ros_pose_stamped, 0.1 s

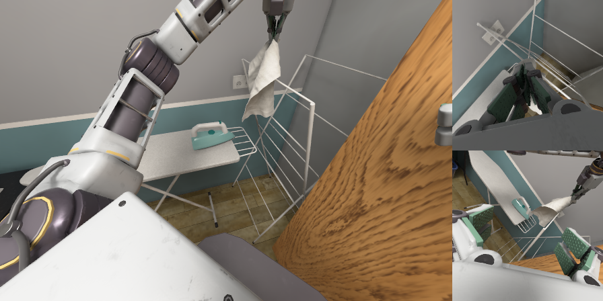R 390 -76 1427, 31 84 -45, 91 -13 39, 112. L 718 260 1436, 56 15 -81, 26 -97 0, 2. Camera 95 46 1494, 61 40 -68, 55 -84 0
right_pose: {position: {x: 0.3900, y: -0.0761, z: 1.4273}, orientation: {x: -0.573, y: -0.630, z: -0.486, w: 0.196}}
right_gripper: {position: 0.1119}
left_pose: {position: {x: 0.7175, y: 0.2596, z: 1.4364}, orientation: {x: -0.944, y: -0.123, z: -0.304, w: 0.040}}
left_gripper: {position: 0.0023}

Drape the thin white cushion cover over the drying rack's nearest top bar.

right_pose: {position: {x: 0.3896, y: -0.0766, z: 1.4274}, orientation: {x: -0.572, y: -0.630, z: -0.487, w: 0.196}}
left_pose: {position: {x: 0.7492, y: 0.2320, z: 1.4368}, orientation: {x: -0.942, y: -0.121, z: -0.310, w: 0.041}}
left_gripper: {position: 0.0000}
